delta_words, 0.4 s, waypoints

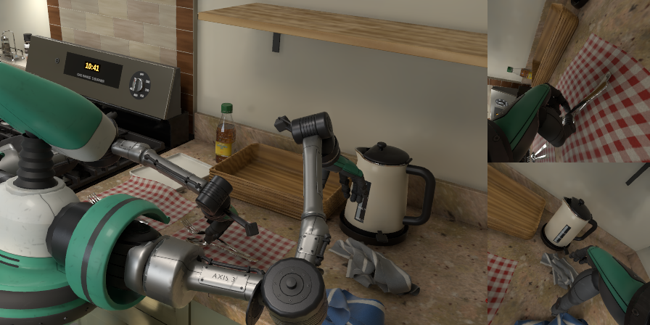R 214 539 985, -1 100 -1, 78 1 62, 96, tips 15 -12 123, 21 106 124, 4 106 125, -13 107 122, -28 104 102. L -44 690 1054, -35 92 19, -49 -1 -87, 0, tips 17 -37 105, 19 -54 108, 6 -45 65, -10 -42 58, -22 -42 52. Base. Camera 1638, 2 42 91, 100 -4 0

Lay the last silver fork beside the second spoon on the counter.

R right 0 L down 11 away 1 tipnear 1 tipright 1 open 1t500496498i500503498m500500500r500501500l500500500 B500500500
